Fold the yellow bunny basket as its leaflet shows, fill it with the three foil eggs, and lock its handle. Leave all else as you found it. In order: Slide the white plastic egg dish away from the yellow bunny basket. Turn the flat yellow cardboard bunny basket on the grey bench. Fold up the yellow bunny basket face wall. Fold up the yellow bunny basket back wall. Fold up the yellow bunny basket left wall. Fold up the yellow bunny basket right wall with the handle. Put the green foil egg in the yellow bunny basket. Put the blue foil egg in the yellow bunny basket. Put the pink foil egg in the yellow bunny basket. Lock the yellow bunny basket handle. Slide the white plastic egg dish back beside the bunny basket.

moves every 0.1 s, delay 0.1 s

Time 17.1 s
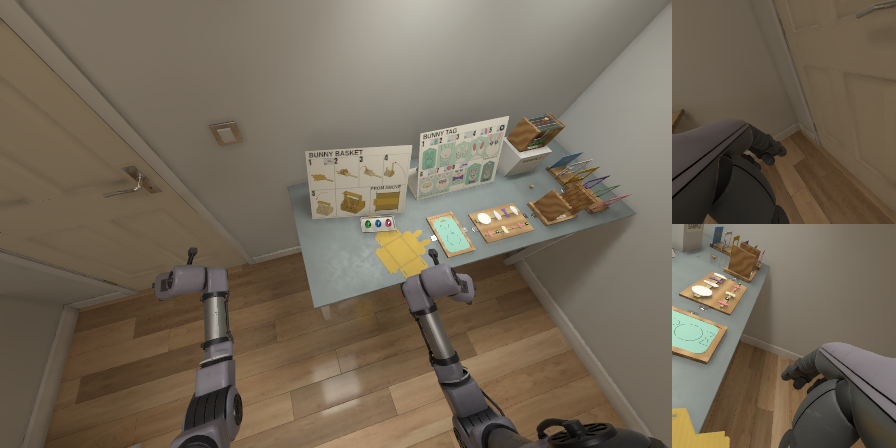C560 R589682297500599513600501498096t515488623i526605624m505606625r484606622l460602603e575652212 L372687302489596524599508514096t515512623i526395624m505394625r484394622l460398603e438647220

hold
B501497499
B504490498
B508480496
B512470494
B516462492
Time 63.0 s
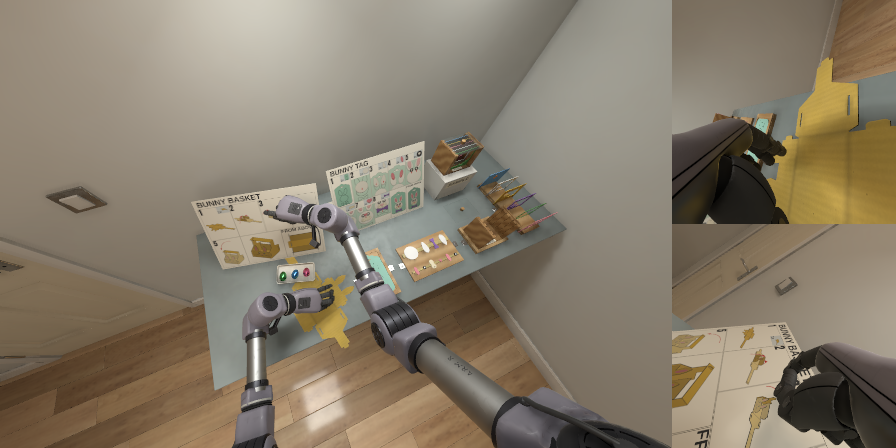C561 R451662357467583545410458513000t532578594i526610621m505540564r489537559l473536554e529634268 L480708293511588546401506513096t515512623i526394624m505394625r484394622l460398603e458653200

R491498506 L503503494
hold
L500500500
hold
R500501501
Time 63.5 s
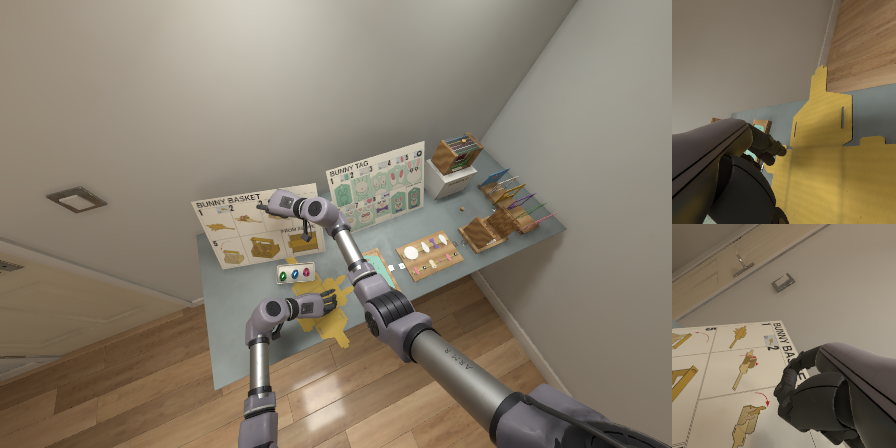C561 R447661359467583545410458512000t532578594i526610621m505540564r489537559l473536554e527632270 L481709291511588546401505514096t515512623i526394624m505394625r484394622l460398603e459653199

R499503504 L499502499
R499504508 L498505498
R498505509 L498506498
R498505510 L498507498
R499503508 L498507498
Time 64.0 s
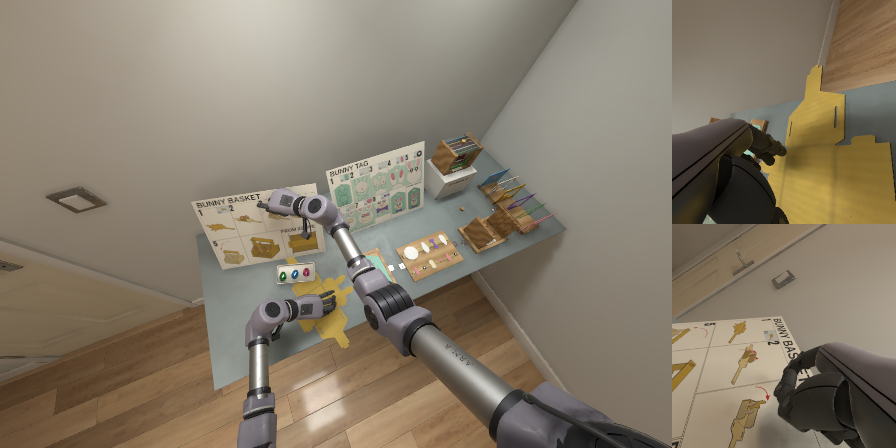C561 R447664363467583545410458512000t532578594i526610621m505540564r489537559l473536554e527628274 L480712290511588546401505514096t515512623i526394624m505394625r484394622l460398603e458653198

R500501506 L499507499
R499500505 L499506500
R499499505 L500505500
R499499504 L500504500
R499499504
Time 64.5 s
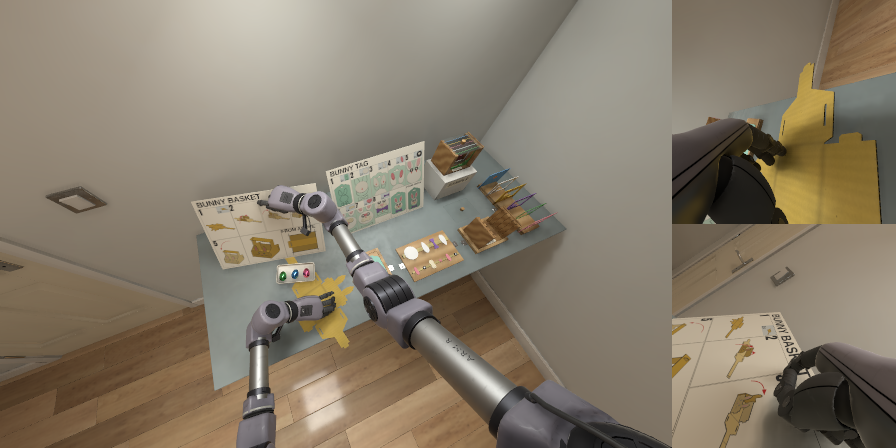C561 R446664365467583545410458512000t532578594i526610621m505540564r489537559l473536554e526625277 L480714290511588546401505514096t514513623i526394624m505394625r484394622l460398603e457653199

R499499503
Lt502499500
Li500501500
R500500501 Lt503499501
Lt503498501
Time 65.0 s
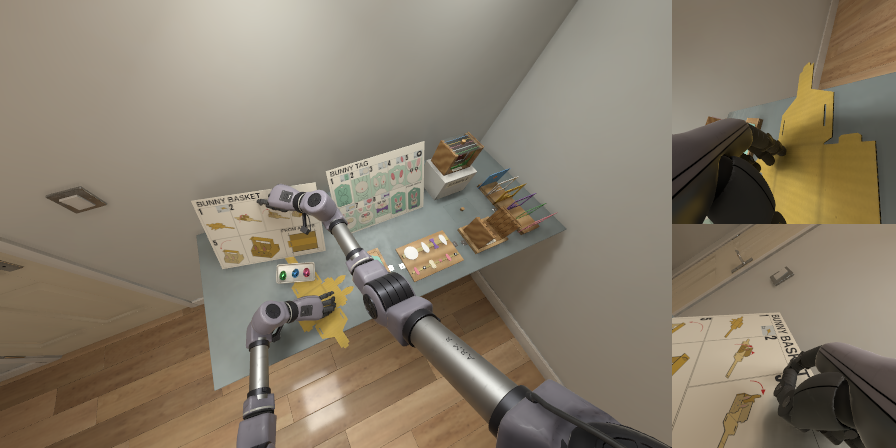C561 R446664366467583545410457512000t532578594i526610621m505540564r489537559l473536554e526624278 L480714290511588546401505514096t514513622i526394624m505394625r484394622l460398603e457653199

hold
Li500502501
Lt504497501
hold
hold
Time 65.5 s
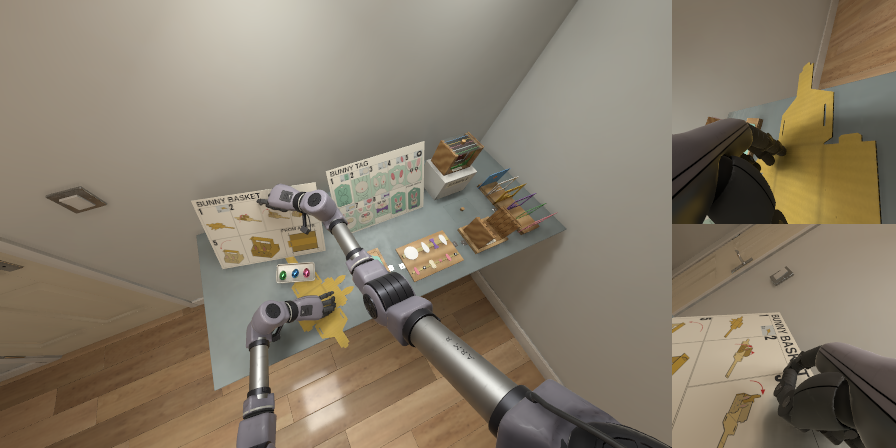C561 R446663366467583545410457512000t532578594i526610621m505540564r489537559l473536554e526624278 L480714290511588546401505514096t514513622i526394624m505394625r484394622l460398603e457653199

Lt504497501
L500503499
Li500502501
Lt505496501
Li500503501
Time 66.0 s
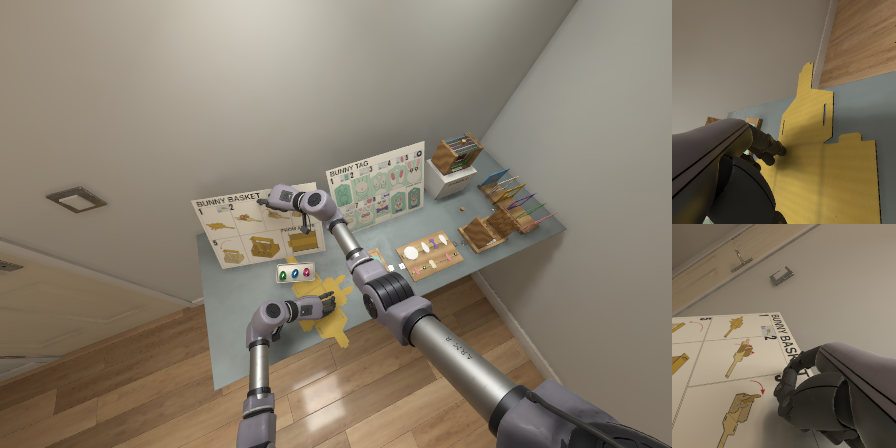C561 R446663366467583545410457512000t532578594i526610621m505540564r489537559l473536554e526624278 L480714290511588546401505514096t514513622i526394624m505394625r484394622l460398603e457653199

Lt505495501
hold
Li500501500
hold
hold
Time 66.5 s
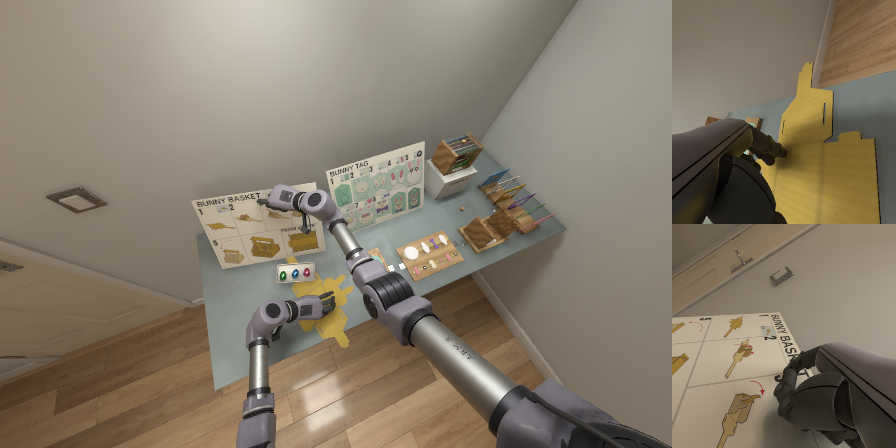C561 R446663366467583545410457512000t532578594i526610621m505540564r489537559l473536554e526624278 L480714290511588547401505514096t515511623i526397625m505394625r484394622l460398603e457653199

Li500498500
hold
Ri500499500 Li500498499
hold
Li500499500
hold
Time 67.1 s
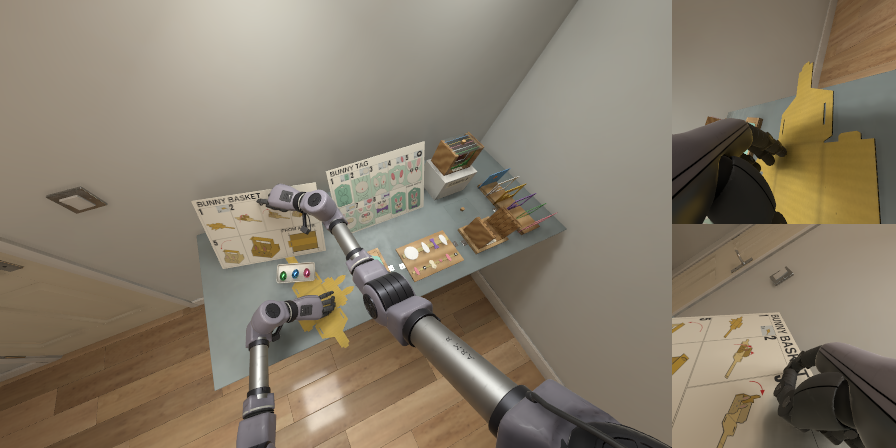C561 R446663366467583545410457512000t532578594i526610621m505540564r489537559l473536554e526624278 L480714290511588547401504514096t515511623i526395624m505394625r484394622l460398603e457653199

hold
hold
hold
hold
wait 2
R500500501i500499501 L501505498
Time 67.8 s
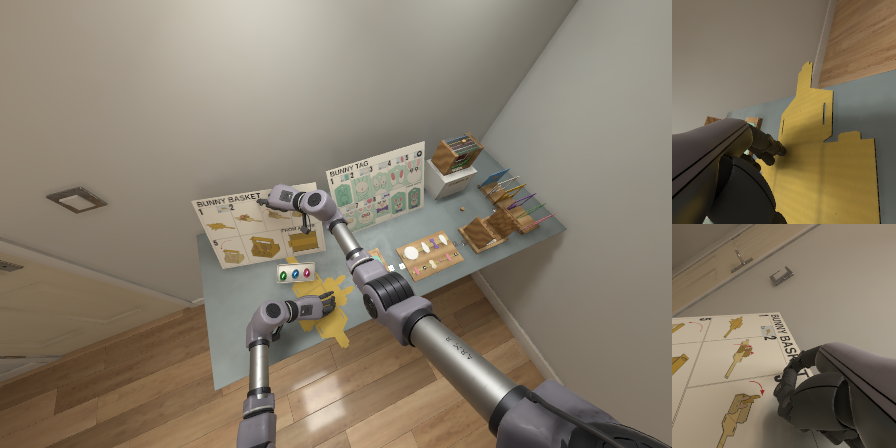C561 R446663366467583545410457512000t532578594i526610621m505540564r489537559l473536554e526624278 L480714290510588547401504514096t515511622i526394624m505394625r484394622l460398603e458653199

R500500502 L501505497
R500500502 L502506495t505497501i500501500
L502506490499499499500
L503506484
L503506479498498499500
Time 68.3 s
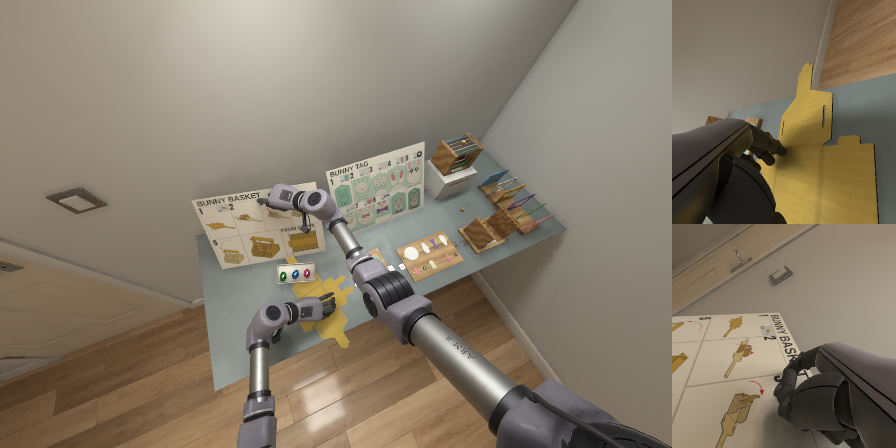C561 R446663367467583545410457512000t532578594i526610622m505540564r489537559l473536554e526624278 L480714288510588547401505513096t515512622i526394624m505394625r484394622l460398603e458653195

R500501500 L502506478498497499500i500501500
L501506478499497499500i500503501
L500506478499496500500t507497501i499505502
Ri500499500 L497506478499495500500t508497501
L495506479499496499500i499506502
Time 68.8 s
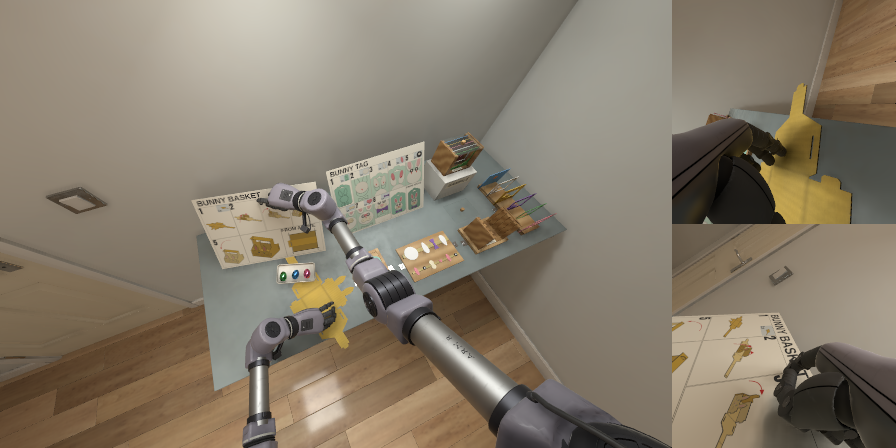C561 R446663367467583545410457512000t532578594i526610621m505540564r489537559l473536554e526623278 L480714278507588548400505506096t514510623i526395625m505394625r484394622l460398603e460652184

Ri500499500 L493506480498496500500
L491506481498495500500t509499500i499505501
L489506483499495500500
L488507484499496500500
L489507487499497500500i499505501
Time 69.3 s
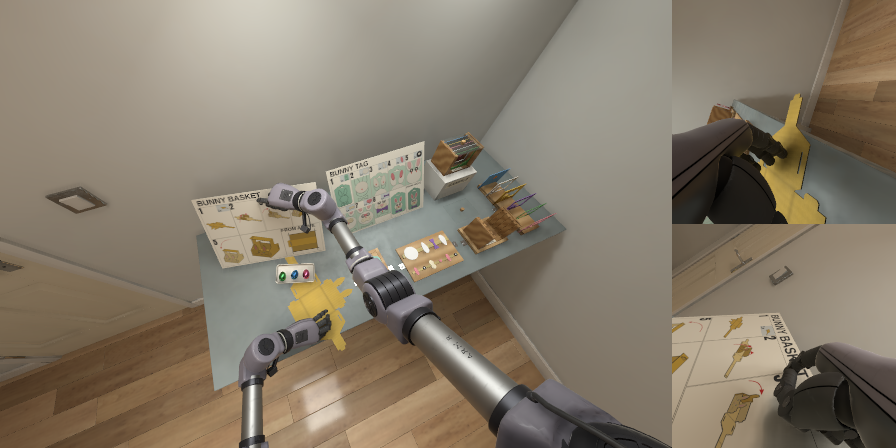C561 R446663367467583545410457512000t532578594i526610621m505540564r489537559l473536554e526623278 L475714272504588548400506498096t516509623i526398625m505394625r484394622l460398603e458651177

L491507490499498500500i499507502
L495507492i499508502
Li499508502
Li499507501
hold
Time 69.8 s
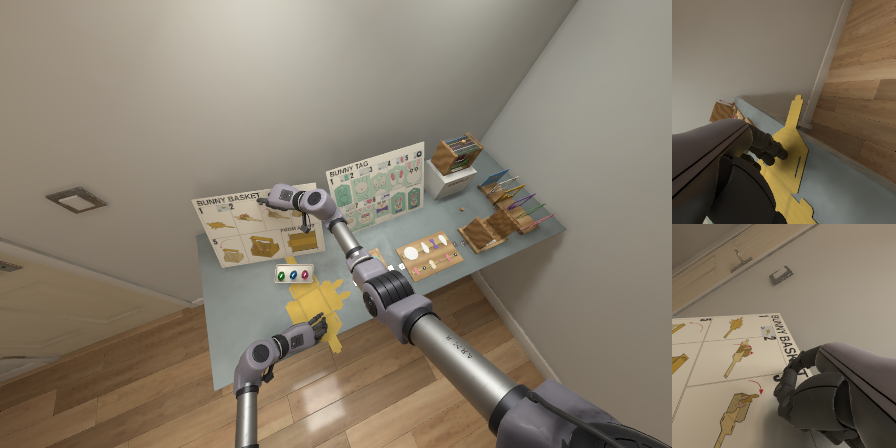C561 R446663367467583545410458512000t532578594i526610621m505540564r489537559l473536554e526623278 L473714269503588548400506495096t516508623i525399626m505394625r484394622l460398603e456651173

Li499508502
Ri500498501 Li499509503
Li499510503
Li499507501
Li499505501
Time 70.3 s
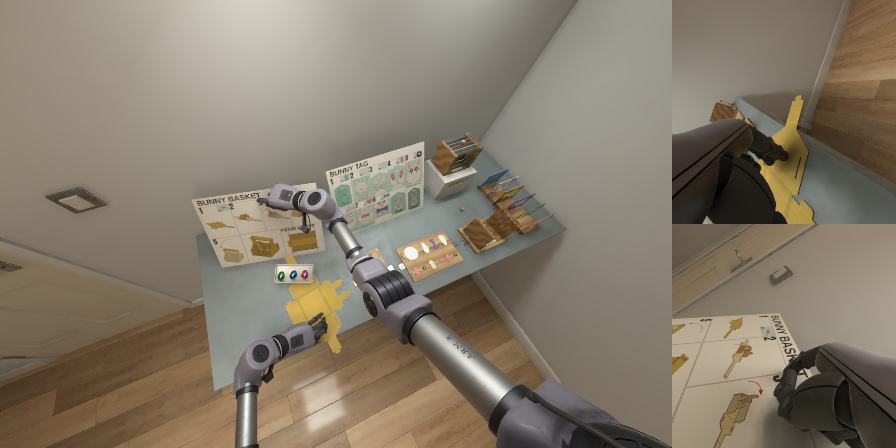C561 R446663367467583545410457512000t532578594i526610621m505540564r489537559l473536554e526623278 L473714269503588548400506496096t516508623i525402627m505394625r484394622l460398603e456651173

Li500503500
Ri500499500 L498507496499499501500i500500499
Li500498499
Li500496499
Lt506500500i501494498
Li501493498
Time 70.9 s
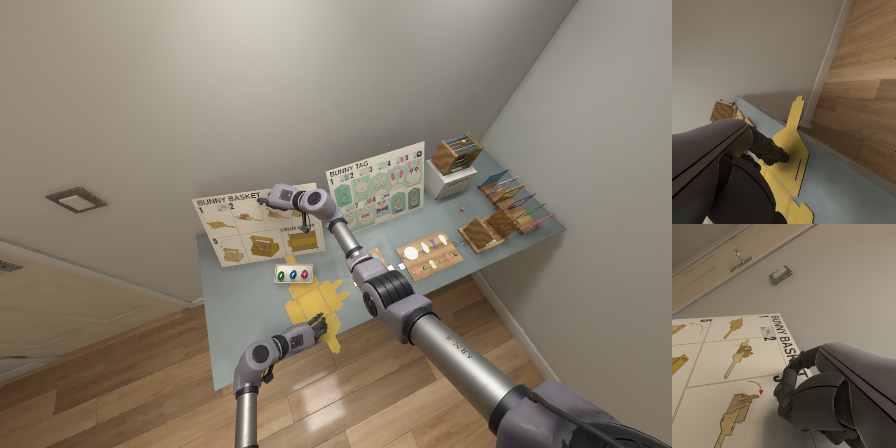C561 R446663367467583545410457512000t532578594i526609621m505540564r489537559l473536554e526623278 L473714269503588548400506495095t516508623i525402627m505394625r484394622l460398603e456651173

Li501493497
Li501492497
Li501492497
Li501492497
Ri500500501 Li501492497
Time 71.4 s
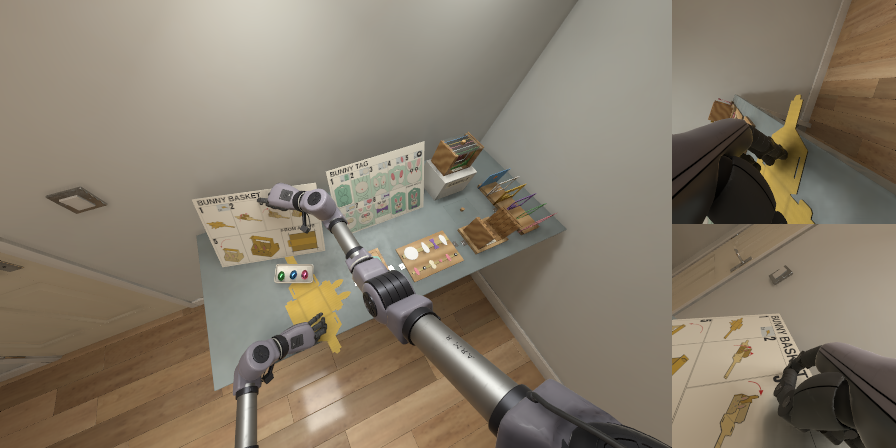C561 R446663367467583545410457512000t532578594i526610621m505540564r489537559l473536554e526623278 L472714269502588548400505495096t516507623i526397625m505394625r484394622l460398603e456651173

hold
Li501494498
Ri500501499
hold
Li500499500
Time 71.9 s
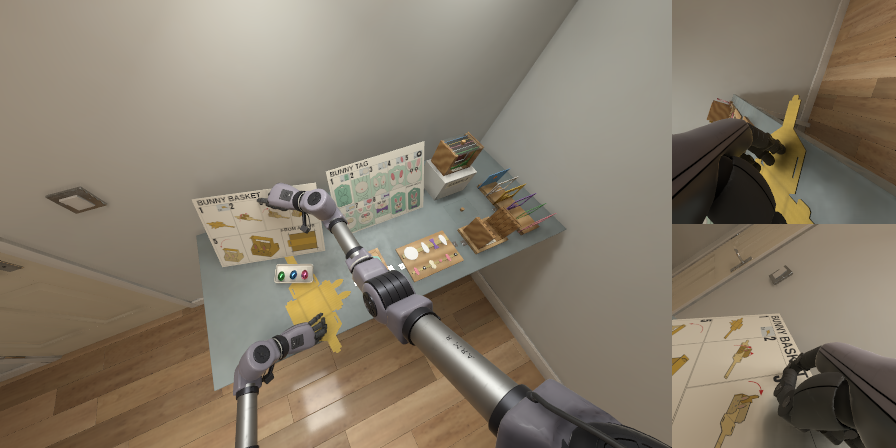C561 R446663367467583545410457512000t532578594i526610622m505540564r489537559l473536554e526623278 L472714269501588548400504495096t515507623i526390623m505394625r484394622l460398603e456651173

Ri500499500 Li500501500
Ri500499500 Li500502501
Li500502501
Li500502501
hold
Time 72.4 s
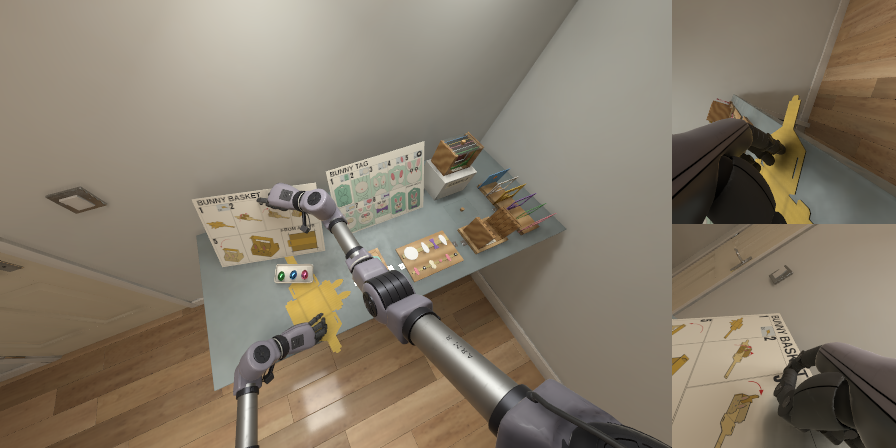C561 R446663367467583545410458512000t532578594i526610621m505540564r489537559l473536554e526623278 L473714269501588548400504495096t515508623i526392623m505394625r484394622l460398603e456651173

Li500503501
Li500503501
Ri500499501 Lt507501501i500504501
hold
Ri500500501 Lt508501500
Li499504502
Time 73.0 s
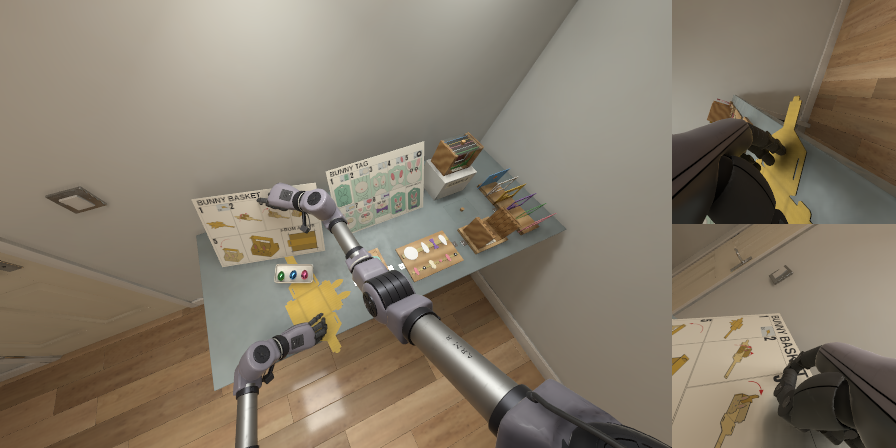C561 R446663367467583545410458512000t532578594i526610622m505540564r489537559l473536554e526623278 L473714269501588548400504495096t515508623i526393624m505394625r484394622l460398603e456651173

Li499505502
R501501497i500499500 L499500497
R501502495i500498500 L499493497
R501502491i500500499 L500487498i500502500
R502499488 L500484500t496502501i500498499
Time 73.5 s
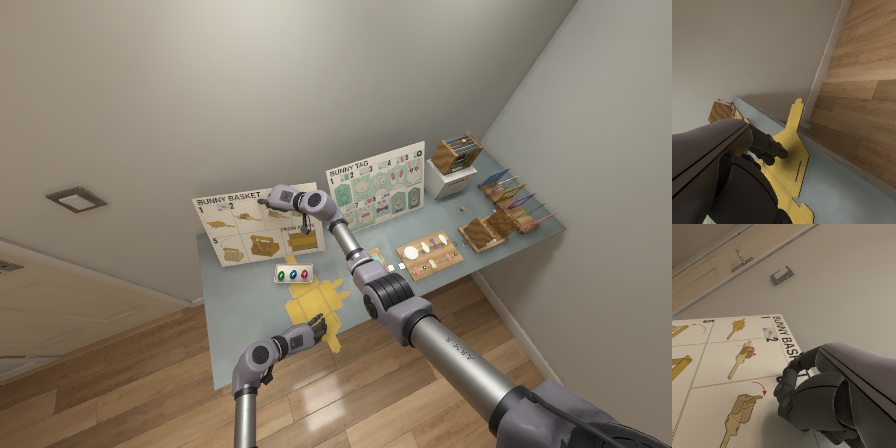C561 R446663365467583545410458513000t532578594i526609622m505540564r489537559l473536554e527626276 L472711268502588547400505495096t523509623i526398626m505394625r484394622l460398603e456650172

R503495483 L500489500t493503500i500496499
R503492480
R502493485 Lt497500500
R501496493
Lt499500500
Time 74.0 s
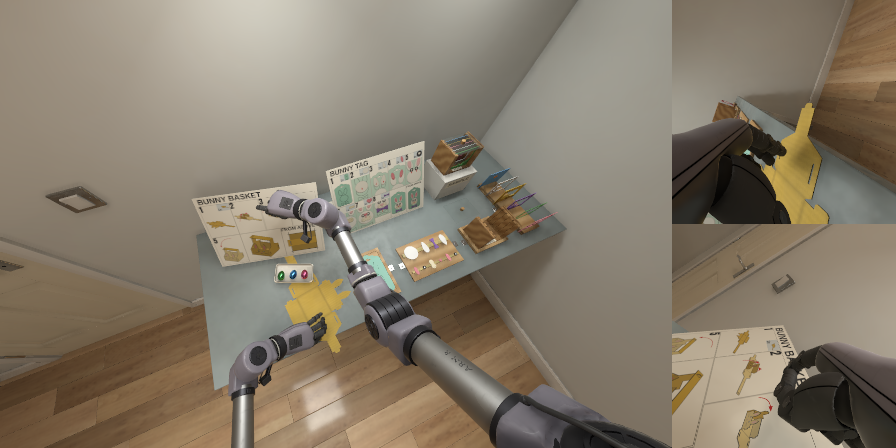C561 R448660357467583546410458513000t532578594i526610621m505540564r489537559l473536554e527633268 L472708268502588547400505495096t516512623i526394624m505394625r484394622l460398603e456650171

hold
hold
hold
B500499501
B499491502
B498478505
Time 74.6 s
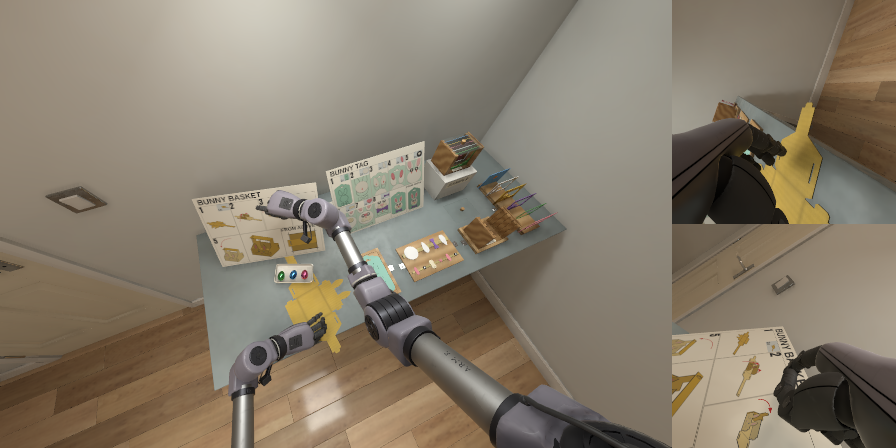C561 R447660357467583545410458512000t532578594i526610621m505540564r489537559l473536554e529633268 L472708268502588547400505495096t515512623i526394624m505394625r484394622l460398603e457650171

B497465509
B497454512
B497446514
B496440515
B495437516
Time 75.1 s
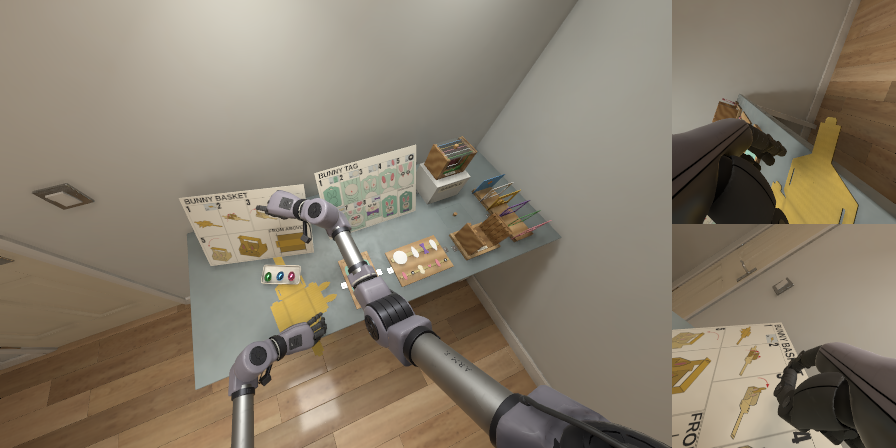C560 R456661355467583545410458511000t532578594i526610621m505540564r489537559l473536554e540634268 L482709266502588547400506493096t515512623i526394624m505394625r484394622l460398603e471651170

B496437516
B496441515
B496447513
R499500499 B497454512
B498463510
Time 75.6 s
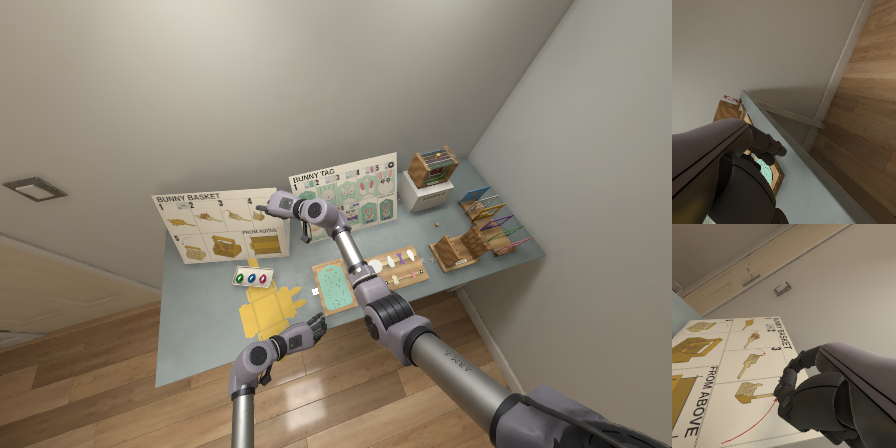C561 R454663354466583545410458511000t532578594i526610621m505540564r489537559l473536554e537635266 L480711265502588547400505493096t515512623i526394624m505394625r484394622l460398603e467653168

B498475506
B499488503
hold
hold
hold
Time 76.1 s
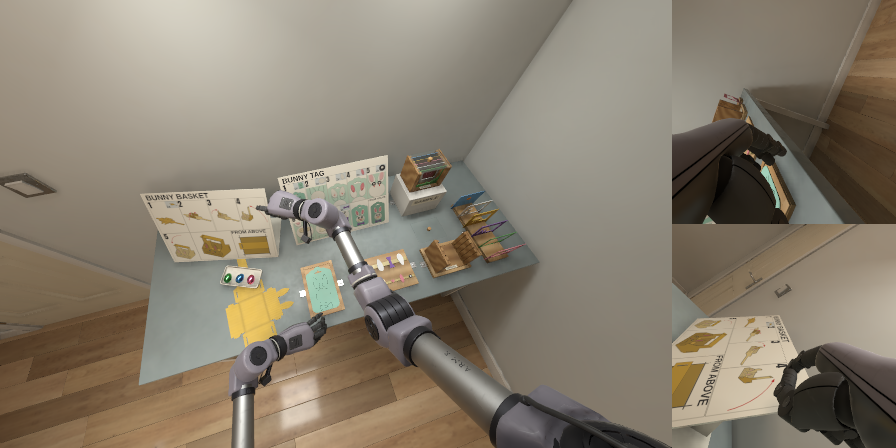C561 R450664358467583545410458512000t532578594i526610621m505540564r489537559l473536554e531636269 L476712269502588547400505494096t515512623i526394624m505394625r484394622l460398603e459654172

hold
hold
hold
L496498504499497500500
L491496508499493499500
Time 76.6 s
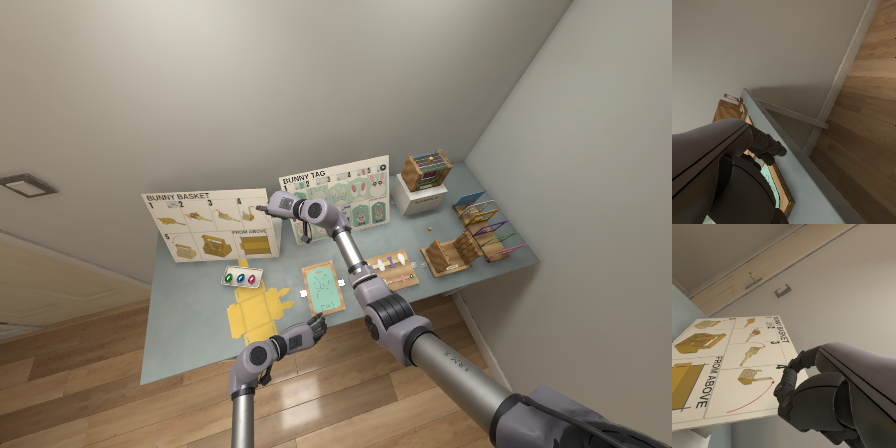C560 R450661356467583545410458512000t532578594i526610621m505540564r489537559l473536554e530634267 L475709267502588547400505494096t515512623i526394624m505394625r484394622l460398603e458651170

L486496511498489498500
L483496514497486498500
L482497516497485498500
L480497517497485498500
L479498517496484498500
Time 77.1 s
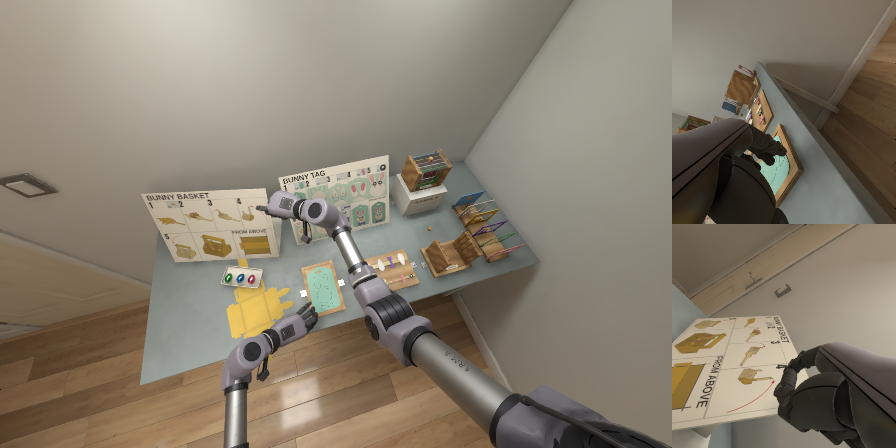C560 R450661356467583545410458512000t532578594i526610621m505540564r489537559l473536554e530634267 L466707274495591542405508470096t515512623i526394624m505394625r484394622l460398603e452652173

L478498519496484498500
L478497519497484498500
L477497519497484498500
L477498519496484498500
L477498520496484498500
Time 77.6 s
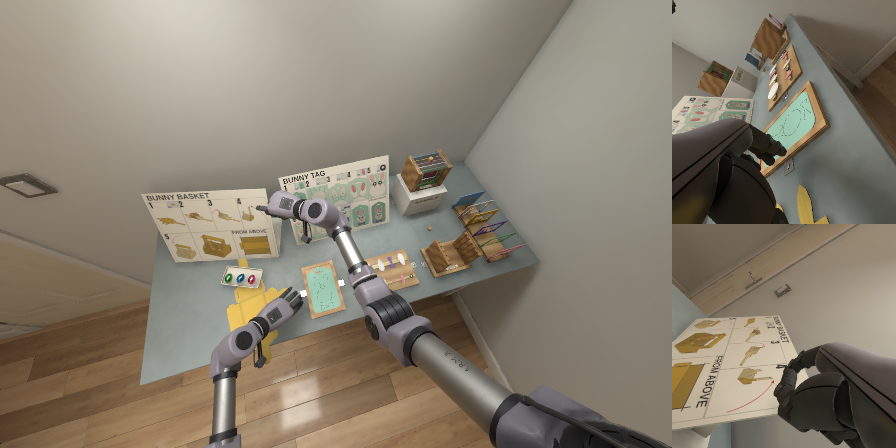C560 R450661356467583545410458512000t532578594i526610621m505540564r489537559l473536554e530634267 L453706284487594532419509443096t515512623i526394624m505394625r484394622l460398603e445652180

L477498521497483498500
L476498520497483499500
L477498519497484499500
L477498519497485498500
L476499520497484498500
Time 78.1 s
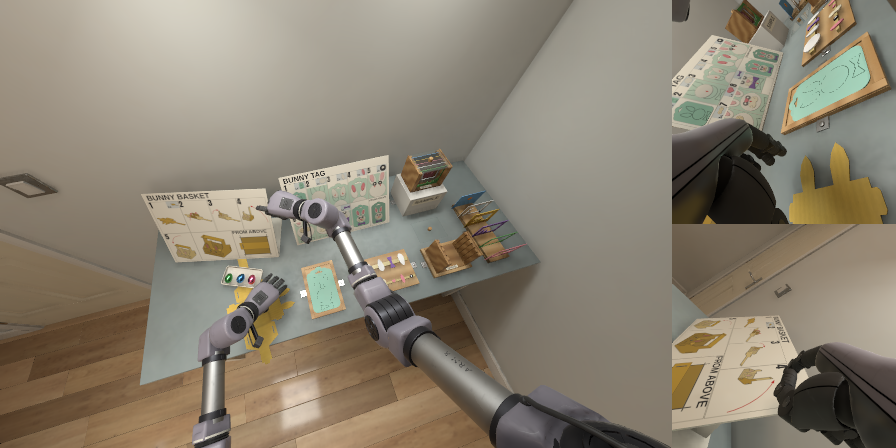C560 R450661356467583545410458512000t532578594i526610621m505540564r489537559l473536554e530634267 L440705295483596521441507420096t515512623i526394624m505394625r484394622l460398603e439652189

L477498520497484498500
L477498519496484498500
L476499519496484498500
L476499520497484498500
L477498520497485498500
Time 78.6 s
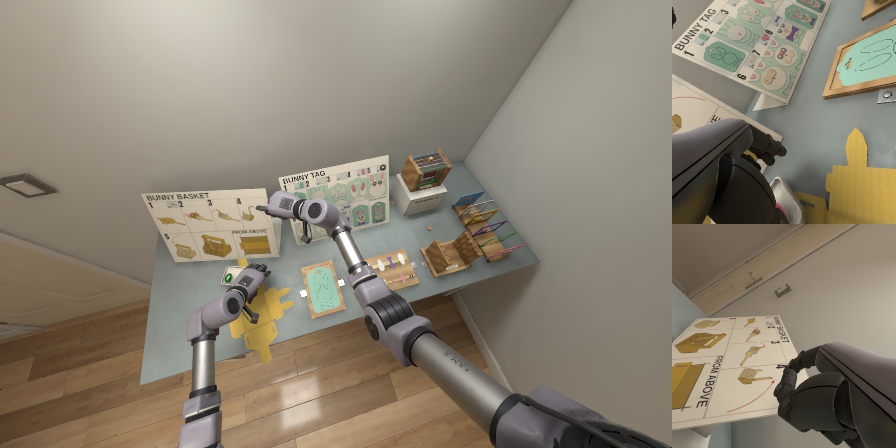C560 R450661356467583545410458512000t532578594i526610621m505540564r489537559l473536554e530634267 L427705305483598509469503405096t515512623i526394624m505394625r484394622l460398603e433650201

L478498519497486499500
L480499516497488499500
L486499511498492499500
L491499507499496500500
L496500503
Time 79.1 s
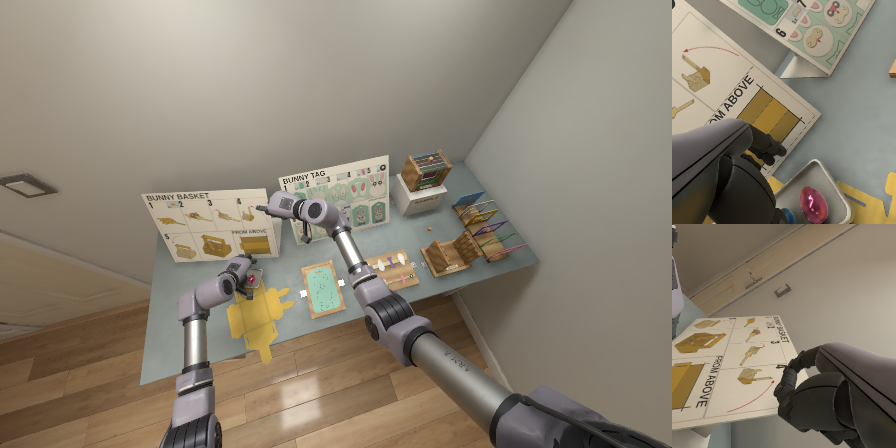C560 R450661356467583545410458512000t532578594i526610621m505540564r489537559l473536554e530634267 L417704313485599500489498401096t515512623i526394624m505394625r484394622l460398603e430648211

hold
hold
hold
L501508500
L501515500
L500519500
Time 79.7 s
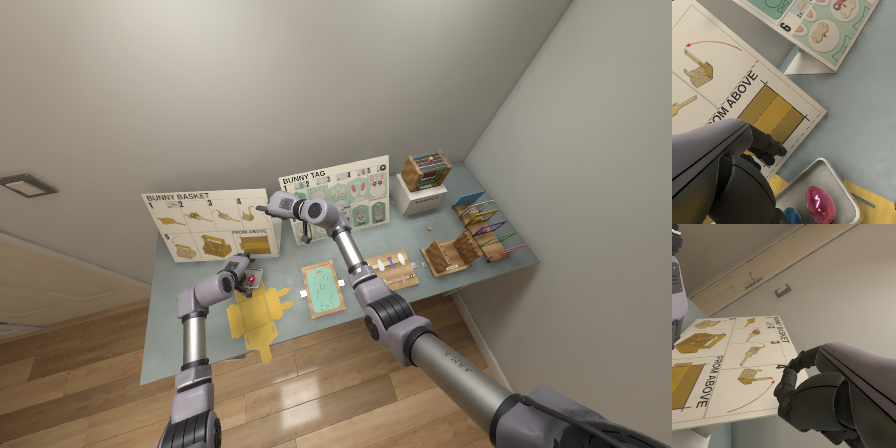C560 R450661356467583545410458512000t532578594i526610621m505540564r489537559l473536554e530634267 L416706314484599500490498401096t515512623i526394624m505394625r484394622l460398603e430648212

L500519500
L500515500
L500509500
L500505500
hold
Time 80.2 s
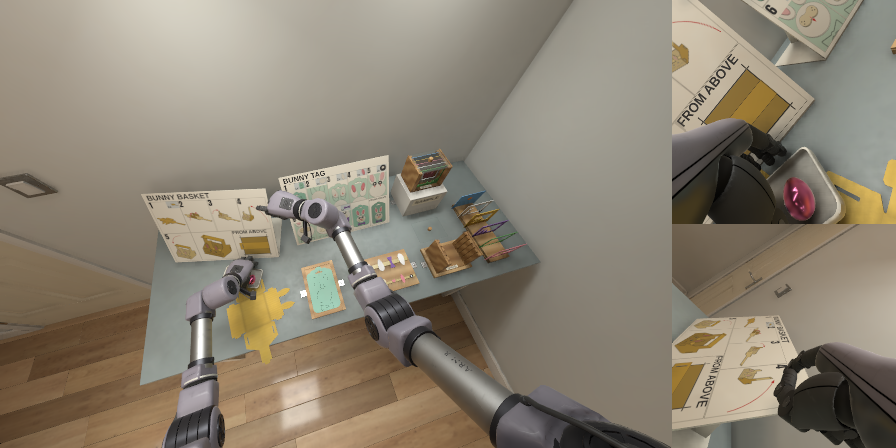C560 R450661356467583545410458512000t532578594i526610621m505540564r489537559l473536554e530634267 L416714314484599500490498401096t515512623i526394624m505394625r484394622l460398603e431647213

L500500500
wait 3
Lt500492501i500503501m500503500r500504500l501502501
Lt500490501i500505501m500505500r500505500l501503502
Lt500491501m500505500r500505500
Lt500493500i500505500m500505500r500505500
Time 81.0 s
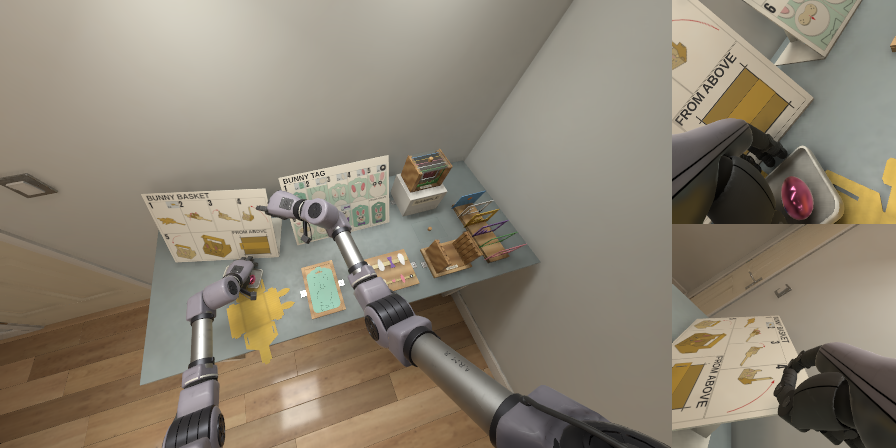C560 R450661356467583545410458512000t532578594i526610621m505540564r489537559l473536554e530634267 L416714314484599500490498401089t515503624i525399626m505398625r484399622l461401605e431647213

Lt500494500i500505500m500505500r500505500l501503502
Lt500494500i500505500m500505500r500505500l501504502
Lt500493500i500505500m500505500r500505500
Lt500492500i500505500m500505500r501505500l501503501
Lt500493500i500505500m500505500r500505500l501504501
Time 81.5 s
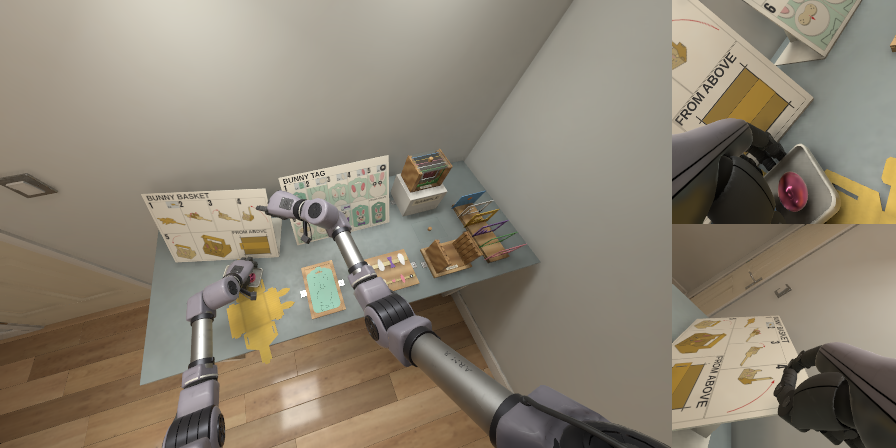C560 R450661356467583545410458512000t532578594i526610621m505540564r489537559l473536554e530634267 L416714314484599500490498401073t515494624i525406625m505406625r485407621l462406607e431647213

Lt500499500i500499500m500505500r501505500
Lt500495500i500502500m500501500r500501500l501503501
Lt500489500i500504500r500501500l501503502
Lt500484500i500507501m500501500r500501500
Lm500503500
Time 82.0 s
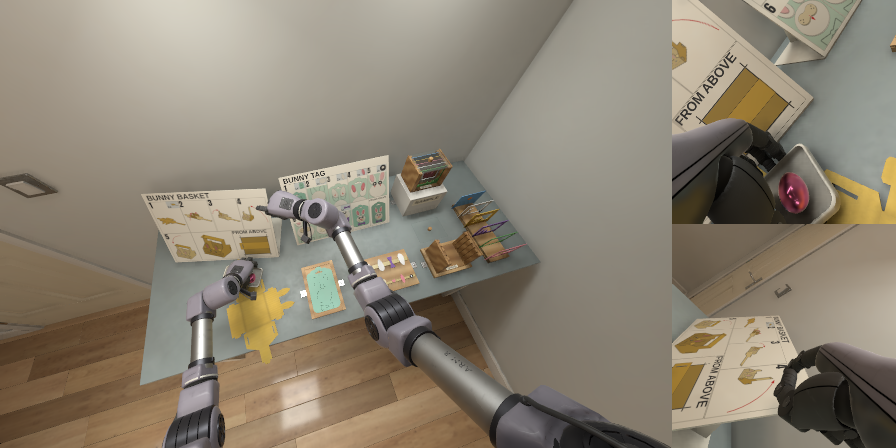C560 R450661356467583545410458512000t532578594i526610621m505540564r489537559l473536554e530634267 L416714314484599500490498401072t515494624i525407625m505407625r485408621l463411609e431647213

Lm500504500
Lt500487500i499508501
hold
Lt501487499
hold
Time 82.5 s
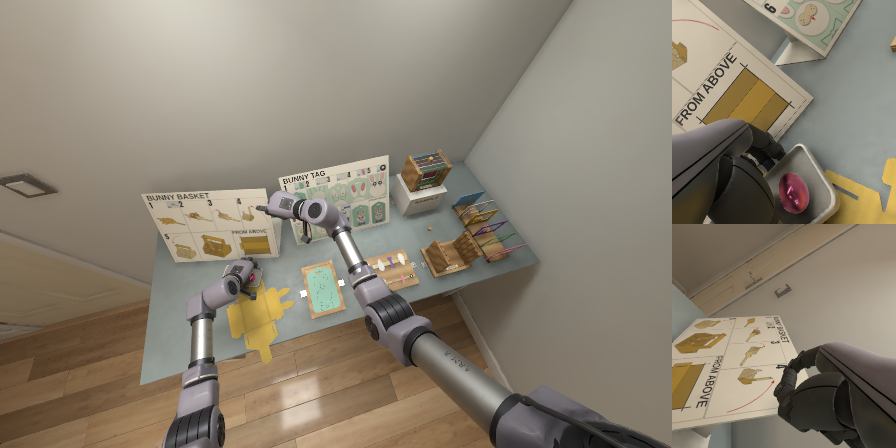C560 R450661356467583545410458512000t532578594i526610621m505540564r489537559l473536554e530634267 L416714314484599500490498401071t515493625i525407626m505407625r485407621l463412609e431647213

hold
hold
hold
hold
hold
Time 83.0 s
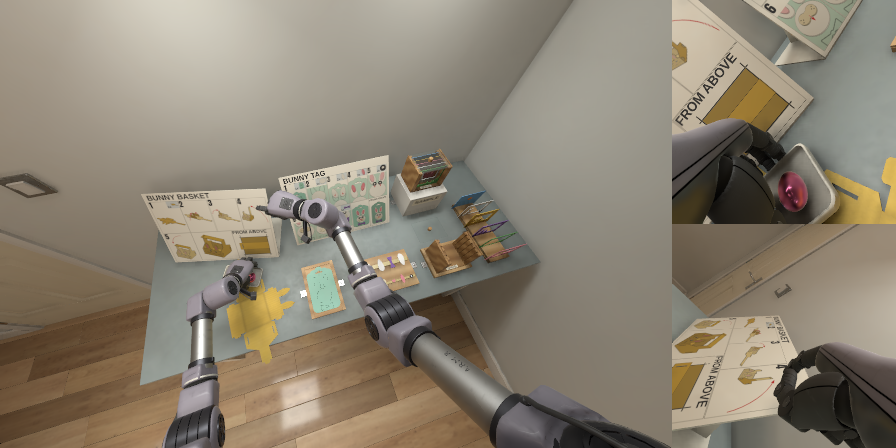C560 R450661356467583545410458512000t532578594i526610621m505540564r489537559l473536554e530634267 L416714314484599500490498401071t515493624i525407626m505407625r485407621l463412609e431647213

hold
hold
hold
hold
hold
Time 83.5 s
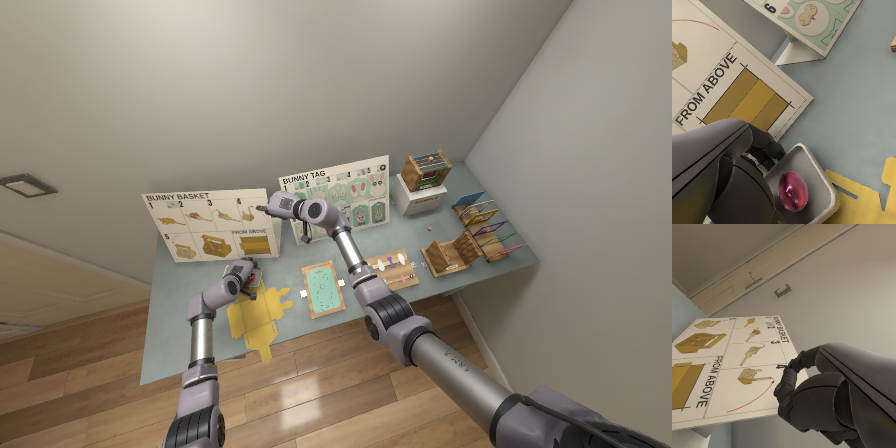C560 R450661356467583545410458512000t532578594i526610621m505540564r489537559l473536554e530634267 L416714314484599500490498401071t515493624i525407626m505407625r485407621l463412609e431647213

hold
hold
L500497500
L499495499
L496493496
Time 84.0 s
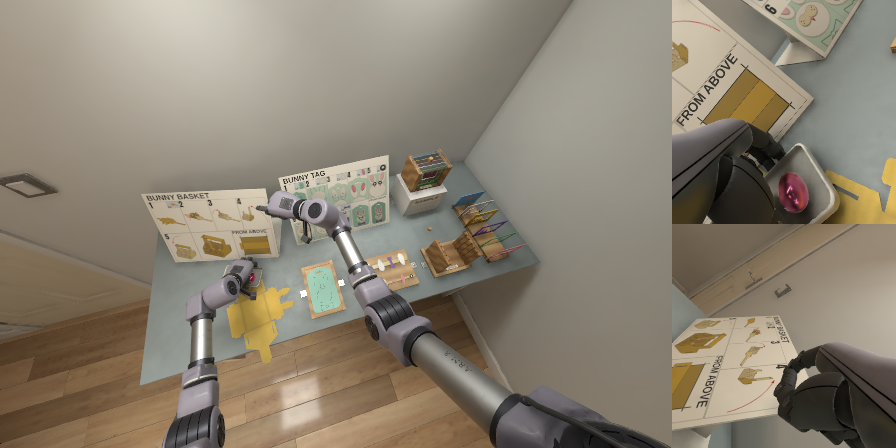C560 R450661356467583545410458512000t532578594i526610621m505540564r489537559l473536554e530634267 L416713314484599500490498401071t515492624i525407626m505407625r485407621l463412609e431647213

L492493491
L486496485
L482498480
L481499478r500502500
L480499477
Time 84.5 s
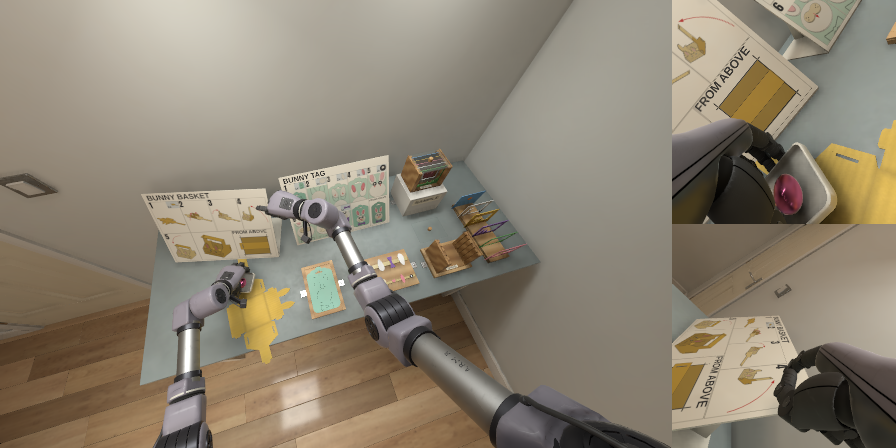C560 R450661356467583545410458512000t532578594i526610621m505540564r489537559l473536554e530634267 L409711305484599500490498401071t515492624i525407626m505407625r485409621l463412609e425647204

L480500477
L481500478
L480500478
L480500478
L480500478
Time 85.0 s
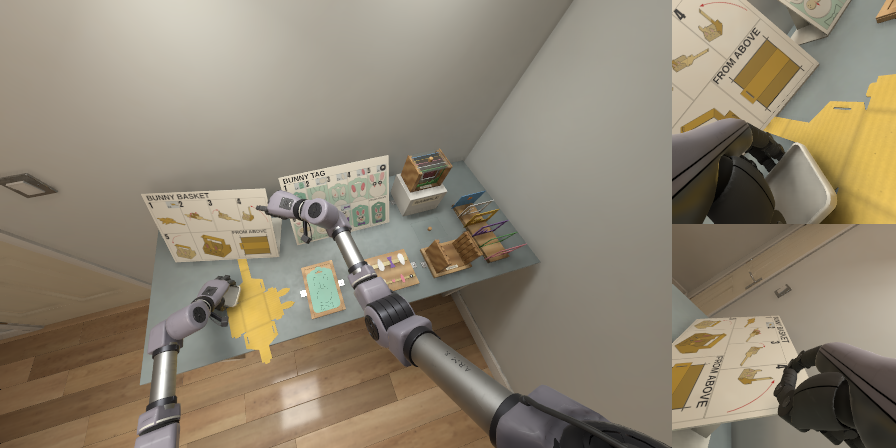C560 R450661356467583545410458512000t532578594i526610621m505540564r489537559l473536554e530634267 L398711293484599500490498401071t515492624i525407626m505407625r485410621l463412609e416645193

L480500477r500502500
L480500477
L480500477
L481500478
L480501477500501500500
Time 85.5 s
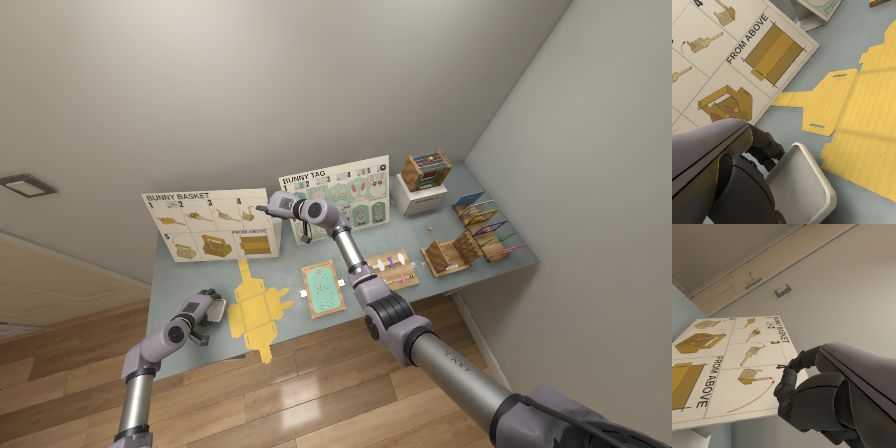C560 R450661356467583545410458512000t532578594i526610621m505540564r489537559l473536554e530634267 L387711280484599500490498401071t515492624i525407626m505407625r485411621l463412609e409640183

L480500477
L480500477
L480500477
L480501477
L481501479
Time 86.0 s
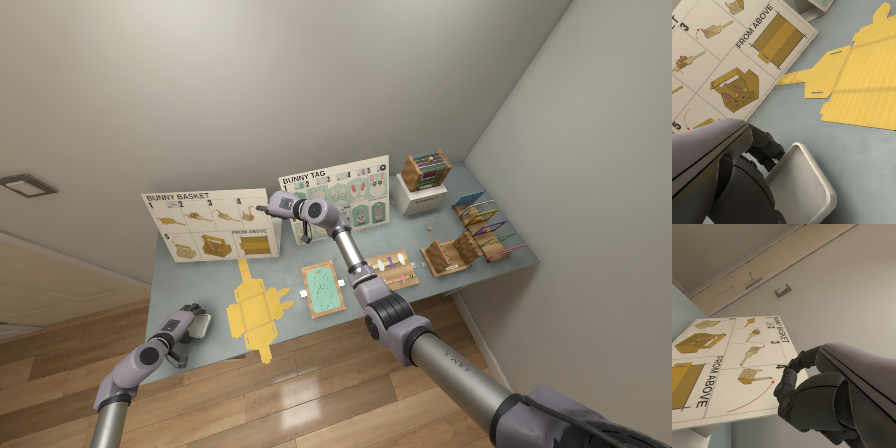C560 R450661356467583545410458512000t532578594i526610621m505540564r489537559l473536554e530634267 L377711269484599500489499401071t515492624i525407626m505407625r485411621l463412609e403635176

L484502482
L489505488
L495507493
L498507497
L500505499
